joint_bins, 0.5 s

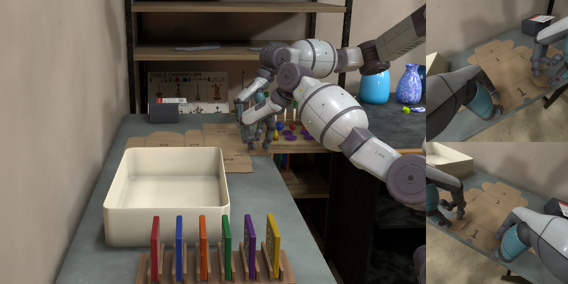R joints 46 53 -38 105 60 -64 26, 659 -255 38, -19 21 -96, 96 25 -13, 10, tips 22 38 153, 23 83 156, 8 54 93. L joints 45 12 -45 106 13 -88 58, 640 -99 29, -9 -26 -96, -99 -6 11, 8, tips 22 -38 153, 23 -76 155, 8 -55 93. Torso joints 525. Base. Camera 650 1312 504, 9 -94 -32, -100 -10 1

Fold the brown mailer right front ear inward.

131 132 131 133 133 122 129 20 128 128 128 128 126 127 128 128 128 138 134 128 140 139 116 131 19 128 128 128 127 127 128 128 128 128 128 128 128 128
